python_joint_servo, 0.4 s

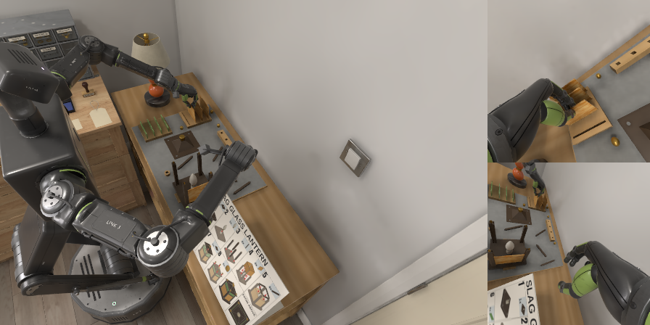R joints 114 60 -103 91 -65 62 159, 523 -260 343, 0 1 -100, 65 76 0, 41, tips 15 19 124, 24 75 126, 6 75 125, -10 41 66, -22 39 59. L joints 92 53 -118 84 58 -32 55, 604 335 113, 7 1 -100, -100 1 -7, 0, tips 15 -40 124, 23 -53 126, 7 -53 125, -10 -41 58, -21 -38 54. Torso joints 434. Base. Camera 192 -756 1130, 36 51 -78, 86 -50 8
right.servo_j([1.983, 1.039, -1.804, 1.587, -1.132, 1.079, 2.769])
right.gripper.move(0.041)
right.move_thumb(0.015, 0.019, 0.124)
right.move_index(0.024, 0.075, 0.126)
right.move_middle(0.006, 0.075, 0.125)
right.move_ring(-0.010, 0.041, 0.066)
right.move_little(-0.022, 0.039, 0.059)
left.servo_j([1.612, 0.926, -2.068, 1.466, 1.004, -0.561, 0.961])
left.gripper.move(0.000)
left.move_thumb(0.015, -0.040, 0.124)
left.move_index(0.023, -0.053, 0.126)
left.move_middle(0.007, -0.053, 0.125)
left.move_ring(-0.010, -0.041, 0.058)
left.move_little(-0.021, -0.038, 0.054)
torso.move(0.434)
base.move(0.000, 0.000, 0.000)

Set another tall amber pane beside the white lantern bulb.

right.servo_j([1.990, 1.038, -1.801, 1.584, -1.130, 1.087, 2.770])
right.move_thumb(0.014, 0.019, 0.124)
right.move_little(-0.021, 0.039, 0.058)
left.servo_j([1.776, 0.958, -2.101, 1.569, 1.106, -0.665, 0.914])
left.move_thumb(0.017, -0.058, 0.117)
left.move_index(0.021, -0.043, 0.122)
left.move_middle(0.006, -0.046, 0.121)
left.move_ring(-0.010, -0.041, 0.057)
left.move_little(-0.020, -0.038, 0.054)
torso.move(0.430)
